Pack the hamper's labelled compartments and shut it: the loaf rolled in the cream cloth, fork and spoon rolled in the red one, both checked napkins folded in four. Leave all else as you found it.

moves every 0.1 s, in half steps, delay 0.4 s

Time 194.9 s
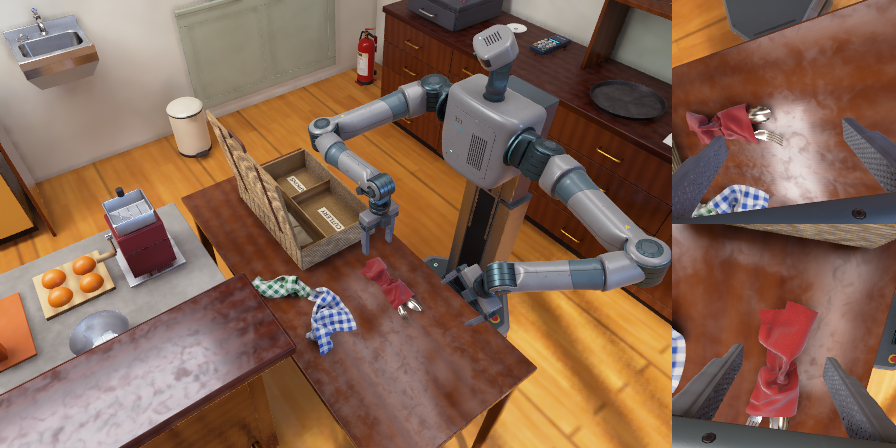C545 R526815532500600499583500556088e484751605 L581806466479591537545542421127e679732443

hold
hold
hold
hold
R499500502500508500496
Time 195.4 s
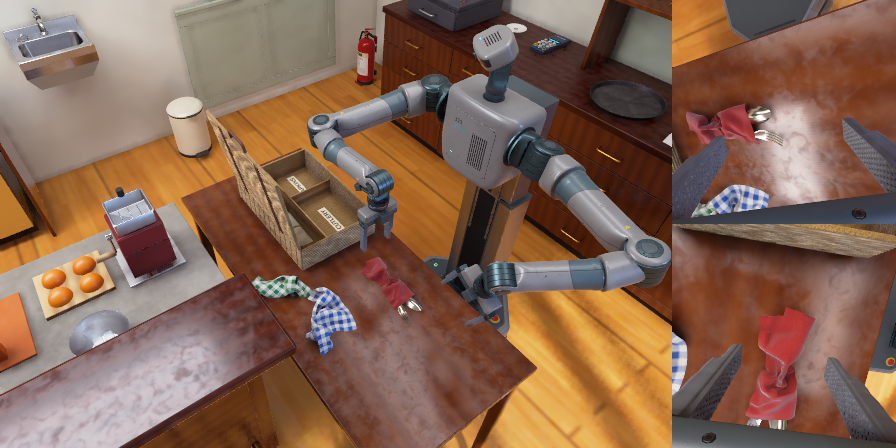C545 R526814533500600500583500556091e483749607 L581806466479591537545542421127e679732443

R497500501500516500491
R496502499500526500500
R496502499500534500495
R494506498500540500500
R494508498500542500495
R494510498500542500500
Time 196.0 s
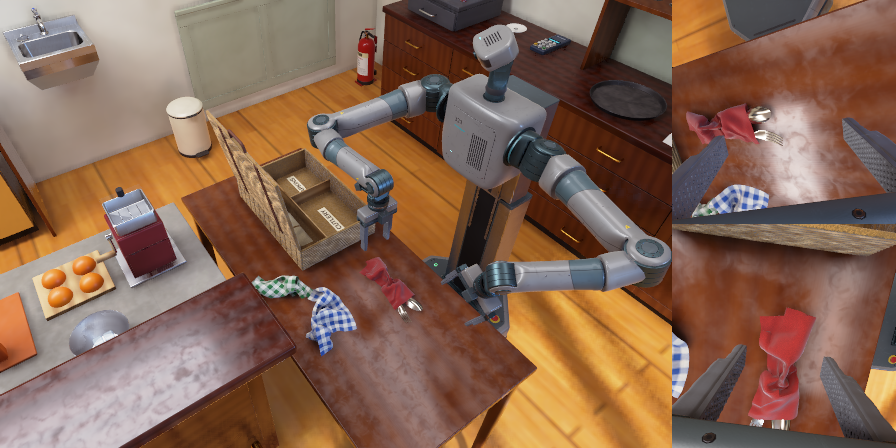C545 R525814533500600500585500553082e483749607 L581806466479591537545542421127e679732443

R494512498500542500494
R494514498500542500500
R494518498500542500495
R492520497499542502500
R492520497499542502495
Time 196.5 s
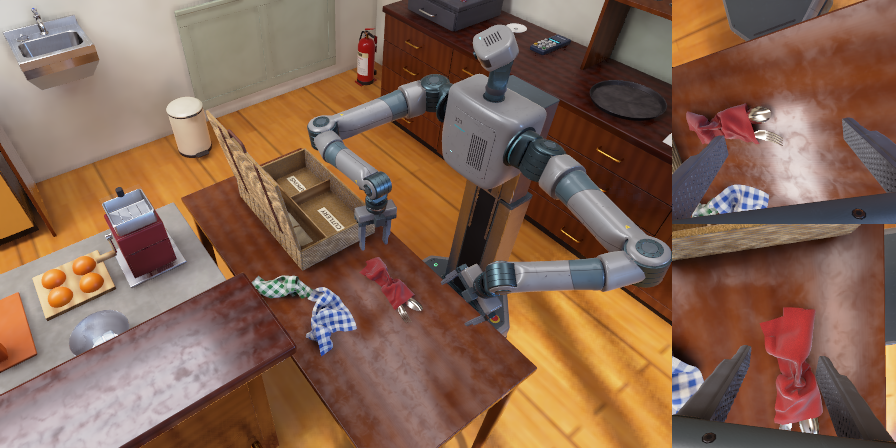C545 R524815532500600500596500528072e483751607 L581806466479591537545542421127e679732443

R492522497499542502500
R494524498500542500495
R494526498500542500500
R494526498498542499495
R492528497498542499500
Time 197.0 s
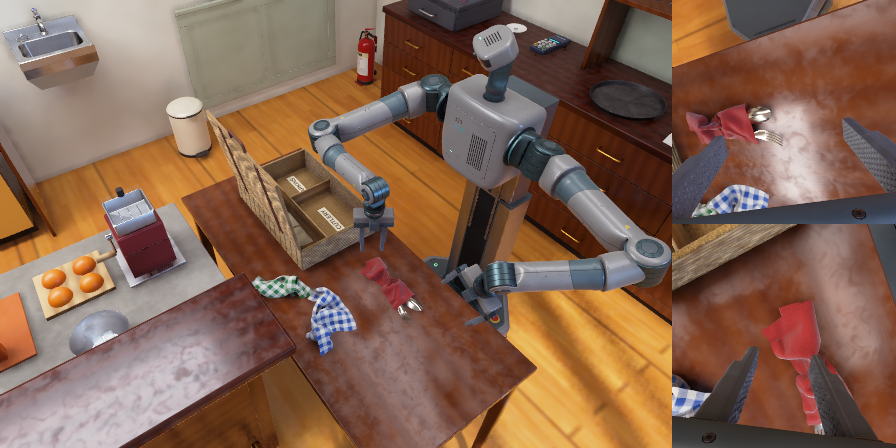C545 R522819531500600500600500496056e484755607 L581806466479591537545542421127e679732443

R492530497500542500495e504520501
R492530497499542502500e506520499
R494532498499542502496e507520497
R492536497499542502500
R492540497500542500496
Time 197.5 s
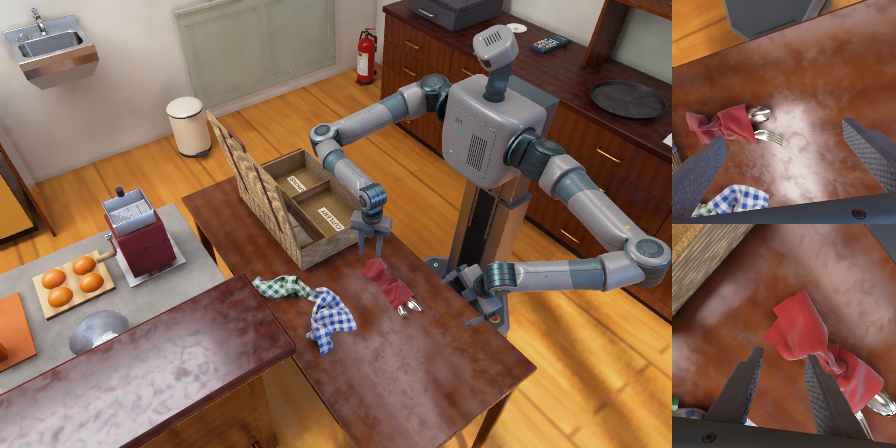C545 R521825530500600500594500466046e485760607 L581806466479591537545542421127e679732443

R492548497500542500500
R492556497500542500497
R492564497500540500500
R494566498499536502500
R498558499497526501500
